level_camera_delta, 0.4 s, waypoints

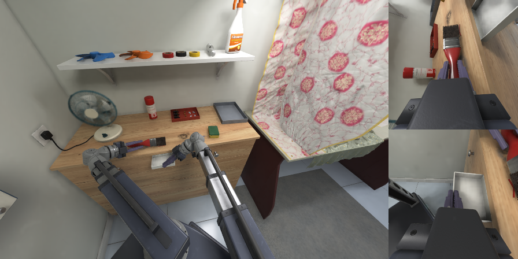R -164 619 426, -75 62 -22, -20 10 97, 2. L -319 565 531, 60 39 70, 7 84 -53, 22. Camera 1450, 0 65 76, 100 0 0

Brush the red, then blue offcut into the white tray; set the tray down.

R500500500500500500498 L511500451500500501479
